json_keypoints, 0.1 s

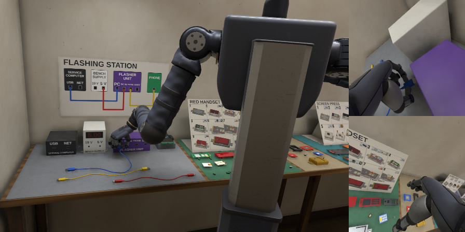R 492 -130 1116, 0 0 -100, 100 0 0, 96, tips 15 -12 123, 21 106 124, 4 106 125, -13 107 122, -28 104 102. L 276 573 834, 3 1 -100, 46 -89 1, 5, tips 18 -32 107, 20 -59 108, 6 -46 63, -10 -43 56, -22 -41 51. Base. Camera -783 142 1341, 95 15 -27, 18 -98 8
{"right": {"points": [492.4, -129.6, 1235.7, 434.1, -129.4, 1115.9, 550.1, -129.7, 1115.6], "thumb": [14.9, -12.0, 123.1], "index": [21.1, 105.6, 124.2], "middle": [4.0, 106.3, 125.3], "ring": [-12.5, 106.7, 121.6], "little": [-28.2, 104.4, 102.2]}, "left": {"points": [271.5, 572.1, 953.7, 281.5, 562.2, 833.9, 269.8, 584.5, 833.7], "thumb": [18.5, -32.2, 106.9], "index": [19.8, -59.3, 108.5], "middle": [6.4, -45.6, 62.6], "ring": [-9.9, -42.8, 55.9], "little": [-22.0, -41.4, 51.2]}, "base": [0.0, 0.0, 0.000]}

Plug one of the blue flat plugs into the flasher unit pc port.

{"right": {"points": [492.4, -129.8, 1235.8, 434.1, -129.6, 1115.9, 550.1, -129.8, 1115.6]}, "left": {"points": [272.8, 573.5, 953.5, 281.6, 565.9, 833.7, 272.3, 583.6, 833.6], "thumb": [19.8, -45.0, 101.1], "index": [21.2, -44.6, 98.5], "middle": [6.5, -45.6, 62.6], "ring": [-9.9, -43.0, 55.6], "little": [-21.4, -41.4, 52.1]}, "base": [0.2, 0.0, 0.000]}
